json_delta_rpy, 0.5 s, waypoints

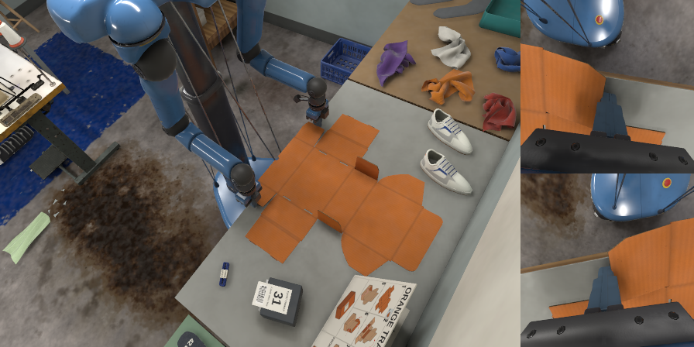R 283 -225 843, 0 -1 -100, -1 100 -1, 0. L 281 226 842, 0 1 -100, -1 100 1, 0. Base. Camera 805 -537 2030, -42 31 -85, 77 62 -15

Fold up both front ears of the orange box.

{"right": {"position": {"x": -1.0, "y": 48.2, "z": 48.3}, "rotation": {"roll": 0.3, "pitch": 0.0, "yaw": -0.1}, "grip": 0.01}, "left": {"position": {"x": -0.3, "y": -47.4, "z": 48.0}, "rotation": {"roll": -0.2, "pitch": 0.0, "yaw": 0.0}, "grip": 0.05}, "base": {"forward": 0.2, "left": 0.0, "turn_left": 0.0}}
